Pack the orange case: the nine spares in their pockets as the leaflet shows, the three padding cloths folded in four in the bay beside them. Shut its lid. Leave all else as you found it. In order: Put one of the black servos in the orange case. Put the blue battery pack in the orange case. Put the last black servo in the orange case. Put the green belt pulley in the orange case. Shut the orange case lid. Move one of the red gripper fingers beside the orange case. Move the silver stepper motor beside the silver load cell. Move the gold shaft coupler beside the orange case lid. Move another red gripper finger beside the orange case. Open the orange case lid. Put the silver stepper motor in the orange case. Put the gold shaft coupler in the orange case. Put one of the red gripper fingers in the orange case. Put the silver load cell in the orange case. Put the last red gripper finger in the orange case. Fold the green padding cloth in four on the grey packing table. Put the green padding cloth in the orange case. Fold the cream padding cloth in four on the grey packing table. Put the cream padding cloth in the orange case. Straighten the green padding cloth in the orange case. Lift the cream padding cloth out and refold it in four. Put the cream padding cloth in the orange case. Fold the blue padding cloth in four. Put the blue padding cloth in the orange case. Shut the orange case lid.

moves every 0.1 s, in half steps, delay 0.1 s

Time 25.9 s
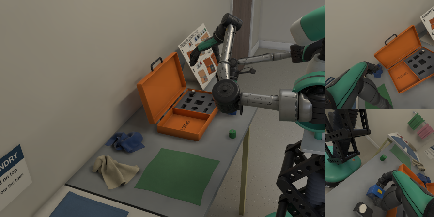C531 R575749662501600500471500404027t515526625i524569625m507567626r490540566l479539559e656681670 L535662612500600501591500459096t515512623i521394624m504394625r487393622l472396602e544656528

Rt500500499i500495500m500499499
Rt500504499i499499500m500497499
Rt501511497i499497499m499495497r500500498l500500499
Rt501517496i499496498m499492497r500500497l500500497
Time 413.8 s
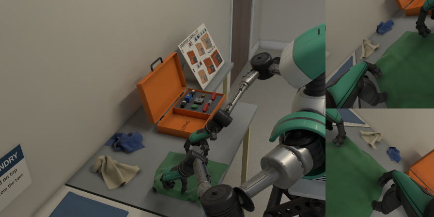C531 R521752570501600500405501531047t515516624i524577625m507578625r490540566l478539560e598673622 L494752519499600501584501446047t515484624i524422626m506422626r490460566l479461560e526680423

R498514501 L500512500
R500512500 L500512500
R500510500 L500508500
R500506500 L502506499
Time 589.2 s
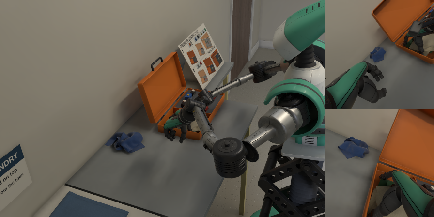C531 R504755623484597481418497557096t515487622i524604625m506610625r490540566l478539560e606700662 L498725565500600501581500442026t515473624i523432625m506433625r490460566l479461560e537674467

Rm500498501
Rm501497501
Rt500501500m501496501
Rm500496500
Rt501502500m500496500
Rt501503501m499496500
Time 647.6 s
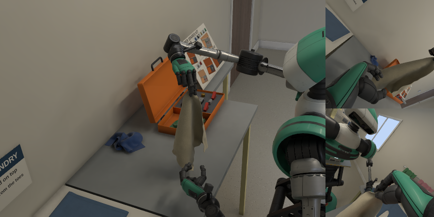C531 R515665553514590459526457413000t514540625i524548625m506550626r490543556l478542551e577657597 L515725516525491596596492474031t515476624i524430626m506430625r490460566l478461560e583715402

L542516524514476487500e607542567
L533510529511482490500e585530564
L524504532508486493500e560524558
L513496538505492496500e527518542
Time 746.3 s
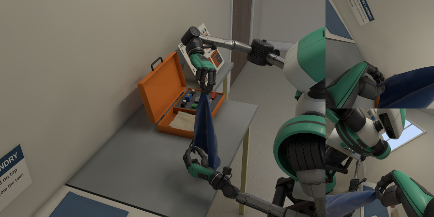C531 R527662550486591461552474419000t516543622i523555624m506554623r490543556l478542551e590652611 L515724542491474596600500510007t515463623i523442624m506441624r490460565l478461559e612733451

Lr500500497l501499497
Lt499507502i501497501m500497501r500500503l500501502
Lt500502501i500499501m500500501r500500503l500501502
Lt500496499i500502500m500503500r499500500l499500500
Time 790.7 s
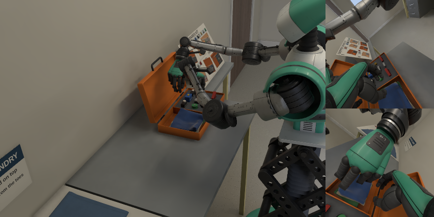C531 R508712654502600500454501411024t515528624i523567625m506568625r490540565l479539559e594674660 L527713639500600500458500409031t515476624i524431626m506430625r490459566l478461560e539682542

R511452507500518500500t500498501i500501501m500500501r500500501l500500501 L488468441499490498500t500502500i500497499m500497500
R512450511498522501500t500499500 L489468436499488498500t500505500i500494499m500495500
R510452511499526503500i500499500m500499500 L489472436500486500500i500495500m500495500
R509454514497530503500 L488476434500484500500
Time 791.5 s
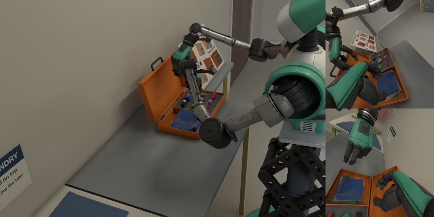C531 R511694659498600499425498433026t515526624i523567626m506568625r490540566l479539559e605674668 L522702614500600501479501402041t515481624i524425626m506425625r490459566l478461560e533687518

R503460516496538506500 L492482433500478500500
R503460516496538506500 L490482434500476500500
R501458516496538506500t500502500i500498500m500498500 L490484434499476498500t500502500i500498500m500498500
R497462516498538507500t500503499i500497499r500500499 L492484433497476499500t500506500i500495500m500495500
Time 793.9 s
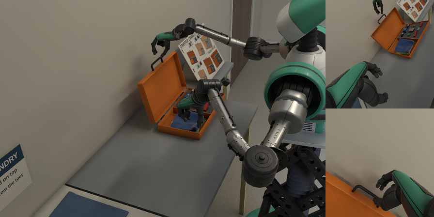C531 R482678684470594514414467539023t515528625i523565625m506566625r490540566l478539559e598670664 L514692547500600501563501422051t515486624i524420626m506420625r490459566l478461560e556671452

hold
hold
hold
R502502499
R500504500
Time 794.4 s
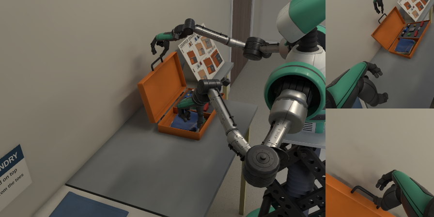C531 R482679684470594515414466539023t515528625i523565625m506566625r490540566l478539559e597670664 L514692546500600500563500423051t515486624i524420626m506420625r490459566l478461560e556670451

R500508500
R499512498
R500518500
R498520501
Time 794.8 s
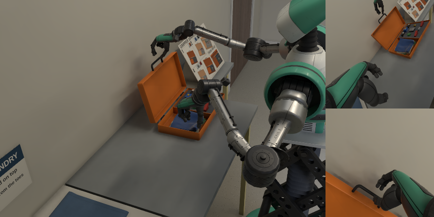C531 R482681684470594515414466539023t515528625i523565625m506566625r490540566l478539559e597671664 L514692546500600500563500423051t515486624i524420626m506420625r490459566l478461560e556670451

R497520503
R496518501
R496518501
R494518502
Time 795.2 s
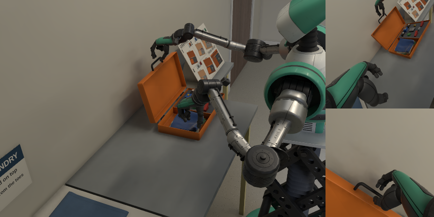C531 R481685685470594515414466539023t515528625i523565625m506566625r490540566l478539559e598672663 L514692546500600500563500423051t515486624i524420626m506420625r490459566l478461560e556670451

R495516504
R495512504
R496508501
R498506501
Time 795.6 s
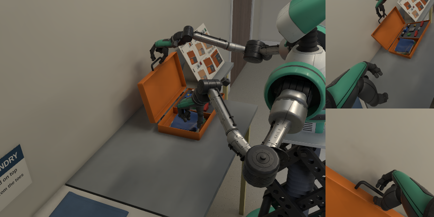C531 R480688685470594515414467539023t515528625i523565625m506566625r490540566l478539559e597673663 L514692546500600500563500423051t515486624i524420626m506420625r490459566l478461560e556670451

hold
hold
hold
Rt500505500i500495500m500495500
Rt500508498i500497499m500496499
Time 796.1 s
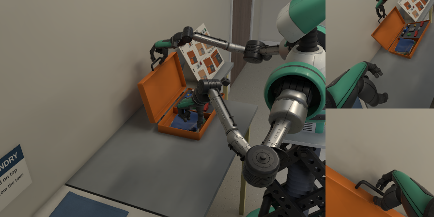C531 R480689685470594515414466539023t515528625i523565625m506566625r490540566l478539559e597673662 L514692546500600500563500423051t515486624i524420626m506420625r490459566l478461560e556670451

Rt500503500i500498500m500498500
Rt500504499i500498499m500498499
Rt501512497i499493499m500494498r500501498l501500498
Rt500499500i501500500m500499500r500500501l501500500
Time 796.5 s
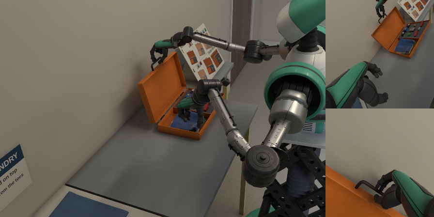C531 R480689685470594515414466539013t515534624i523562625m506561625r490540566l478539559e597673662 L514692546500600500563500423051t515486624i524420626m506420625r490459566l478461560e556670451

Rt501506498i500497499m500497499r500500499l500500499
Rt499496501i501502501m500502501r500500501l500500501
R500500500497500499500i500502501
Rt500501500i499500500m500499500
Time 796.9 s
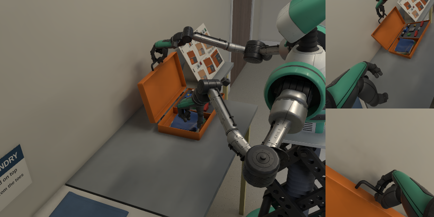C531 R480689685470594515414467539009t515536623i524560625m506559624r490540565l479539559e597673662 L514692546500600500563500423051t515486624i524420626m506420625r490459566l478461560e556670451

R500500500500500500500t500498501i499500500m500501501
Ri500499500
Ri501501501
R502498499
R504498499
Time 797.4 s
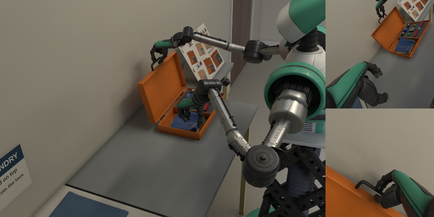C531 R480689685470594514414467540013t515533625i524560625m506561626r490540566l479539559e597673662 L514692546500600500563500423051t515486624i524420626m506420625r490459566l478461560e556670451

R507498496
R513496494
R518494492501500502500
R524492490i500499499m500499499
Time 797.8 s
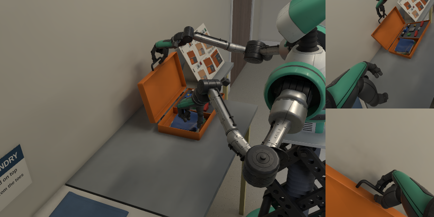C531 R481688684470594515414467540014t515533625i524562626m506562626r490540566l479539559e598674663 L514692546500600500563500423051t515486624i524420626m506420625r490459566l478461560e556670451

R530492488501500504500i499498499m500498499
R535490484501500504500
R539492483501500504500m500498499e539508521
R544492481501500504500
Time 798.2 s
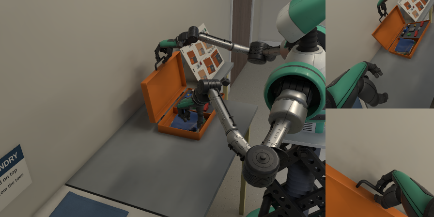C531 R486687682468593515415464539014t515533625i524561625m506561626r490540566l479539559e604677666 L514692546500600500563500423051t515486624i524420626m506420625r490459566l478461560e556670451

R548494480501500504500
R551496476501500504500
R553498476503500503500
R555500475503500503500i500499500
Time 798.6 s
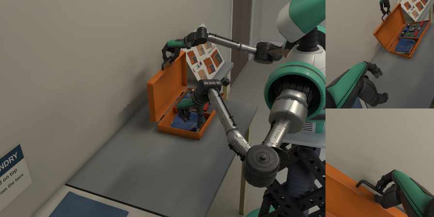C531 R496685678465592517417461539013t515533625i523561625m506561625r490540566l479539559e613679670 L514692546500600500563500423051t515486624i524420626m506420625r490459566l478461560e556670451

R555504475501498504500
R552506474501498504500
R553508476501500504500i501500500m500499500
R553512476501500504500
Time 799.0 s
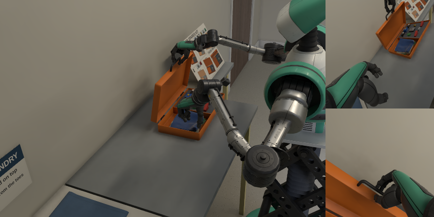C531 R506686673462591518418458538013t515533625i523560625m506560625r490540566l479539559e623681672 L514692546500600500563500423051t515486624i524420626m506420625r490459566l478461560e556670451

R553516476502500506500m500500501
R551518476502500506500
R549520477501500504500e554494509
R549522477503500503500
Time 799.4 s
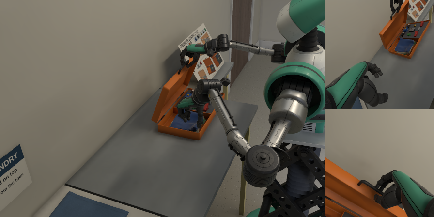C531 R517689668458589520420454537013t515533625i524560625m506560626r490540566l479539559e635683674 L514692546500600500563500423051t515486624i524420626m506420625r490459566l478461560e556670451

R549524477503500503500
R547528478501500504500i499500500
R545530478502500506500
R544534481502500506500
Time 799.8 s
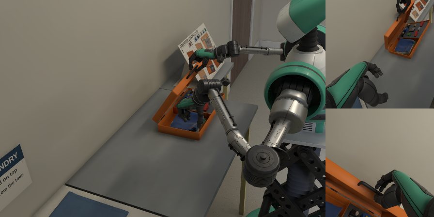C531 R527693663456587521421451536013t515532625i524560625m506560626r490540566l479539559e645681675 L514692546500600500563500423051t515486624i524420626m506420625r490459566l478461560e556670451

R544536481502500506500
R542538480501500504500t500501500
R540538480503500503500
R537540483503500503500
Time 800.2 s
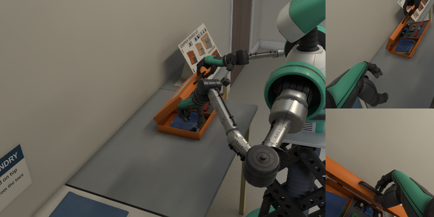C531 R535700659452585523423447536013t515532625i523560625m506560626r490540566l479539559e656679674 L514692546500600500563500423051t515486624i524420626m506420625r490459566l478461560e556670451

R535542484502500506500t500502499e533486497
R532542483
R531542485501500504500
R527542487503500503500
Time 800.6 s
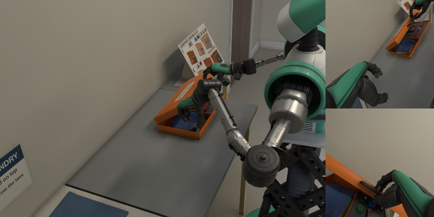C531 R543708655449583524425444535013t515532624i523560625m506560626r490540566l479539559e662677674 L514692546500600500563500423051t515486624i524420626m506420625r490459566l478461560e556670451

R524538490503500503500
R520534491501500504500
R516530492t501502499
R513526494501500502500
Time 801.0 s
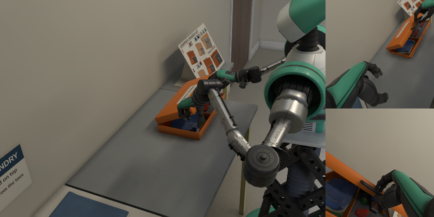C531 R548716653447581525426441534013t515532624i523560625m506560626r490540566l479539559e666678672 L514692546500600500563500423051t515486624i524420626m506420625r490459566l478461560e556670451

R509520497501500502500
R508514497501500502500
R504508499t500502500
R501504497
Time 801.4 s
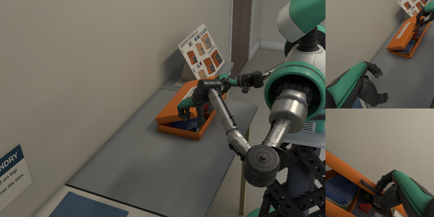C531 R550721652446580526427440533012t515533624i523560625m506560626r490540566l479539559e668679671 L514692546500600500563500423051t515486624i524420626m506420625r490459566l478461560e556670451

hold
hold
hold
R500502500t500503500
R502506499
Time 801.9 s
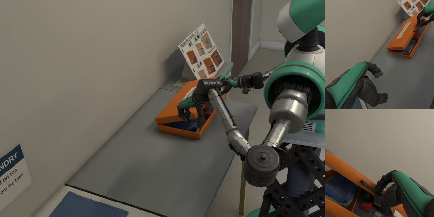C531 R550721652446580526427440533013t515533624i523560625m506560626r490540566l479539559e668679670 L514692546500600500563500423051t515486624i524420626m506420625r490459566l478461560e556670451

R504512499501500502500
R506518498
R506524500501500502500
R506526500501500502500
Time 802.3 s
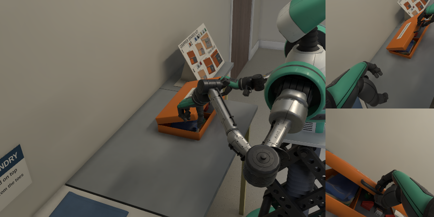C531 R551724651445580526428439533012t515533625i523560625m506560626r490540566l479539559e669680669 L514692546500600500563500423051t515486624i524420626m506420625r490459566l478461560e556670451

R506526498501500504500
R508526497e504512492
R508526497501500502500t501502499e502510493 Le499494498
R508526497501500502500e502510493
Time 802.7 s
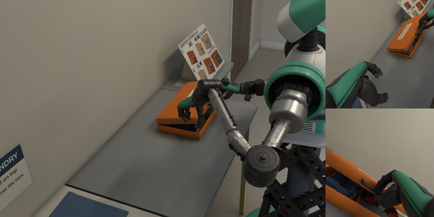C531 R552730651444578526429438533012t515533625i523560625m506560626r490540566l479539559e670682668 L514692546500600500563500423051t515486624i524420626m506420625r490459566l478461560e556670451

R505522496501500504500e503510491
R505520496
R504518499
R504518499t500502499
